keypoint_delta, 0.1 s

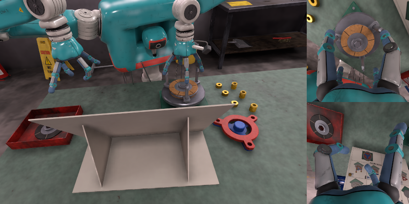R -266 266 465, 0 100 0, 88 0 -48, 53, tips 0 -33 113, 92 0 112, 0 33 114, -96 0 108. L 90 335 573, 0 100 0, 3 0 -100, 126, tips 0 70 124, 71 0 124, 0 -70 124, -74 0 122. Base. Camera 490, -6 64 76, 100 9 0

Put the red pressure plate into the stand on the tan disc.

R500500500t500500500i503500497m500501500r501500500 L500500500t500503499i501500498m500498499r501500501 B500500500
